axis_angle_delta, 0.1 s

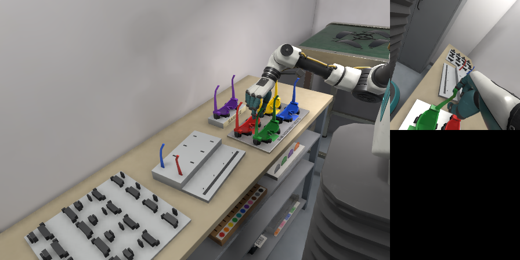R 418 -265 139, 4 27 -96, 28 92 27, 13, tips 15 27 124, 15 68 126, 6 42 72, -10 40 64, -22 39 57. Base. Camera 130 593 697, 46 -68 -56, -86 -51 -9

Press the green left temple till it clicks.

position: -0.5 -0.3 1.7; gripper: 1.3; thumb: 0.0 0.0 0.0; index: 0.0 0.0 -0.1; middle: 0.0 0.1 0.2; ring: 0.0 0.0 0.1; little: 0.1 0.0 0.1
base: 0.0 0.0 0.0
